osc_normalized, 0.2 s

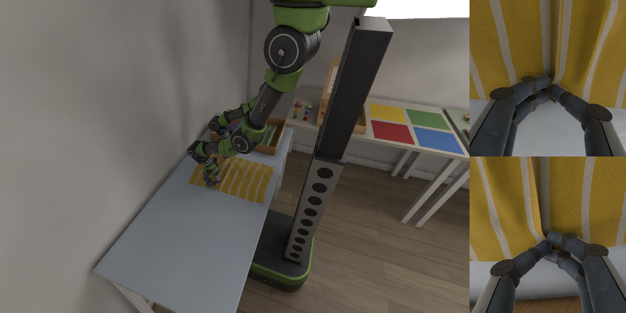R 428 -116 818, 1 0 -100, 100 0 1, 0, tips 0 -4 145, 12 8 147, -12 0 144. L 419 133 817, 0 0 -100, -100 -1 0, 0, tips 0 9 145, 12 -5 146, -12 -3 146. Base. Camera -9 876 1760, 27 -70 -66, -93 -36 0

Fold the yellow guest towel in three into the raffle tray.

[-0.007, 0.003, 0.092, -0.001, -0.043, 0.014, 1.00, 0.000, 0.000, 0.000, 0.000, 0.000, 0.000, 0.000, 0.000, 0.000, 0.002, -0.002, 0.095, 0.000, -0.036, -0.013, 1.00, 0.000, 0.000, 0.000, 0.000, 0.000, 0.000, 0.000, 0.000, 0.000, 0.000, 0.000, 0.000]
